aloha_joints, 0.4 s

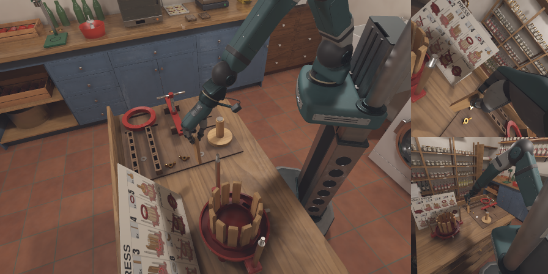R joints -38 28 110 3 -4, 502 366 215, 5 -2 -100, 75 67 3, 1, tips 15 34 124, 16 57 126, 6 45 65. Torso joints 753. Base. Camera 330 877 774, 18 -68 -71, -98 -21 -5
[-0.668, 0.482, 1.927, 0.060, -0.075, 0.01, 0.015, 0.034, 0.124, 0.016, 0.057, 0.126, 0.006, 0.045, 0.065, 0.753, 0.000, 0.000, 0.000]

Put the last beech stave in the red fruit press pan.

[-0.811, 0.322, 2.101, 0.042, -0.055, 0.00, 0.016, 0.043, 0.122, 0.017, 0.049, 0.124, 0.006, 0.045, 0.065, 0.753, 0.000, 0.000, 0.000]
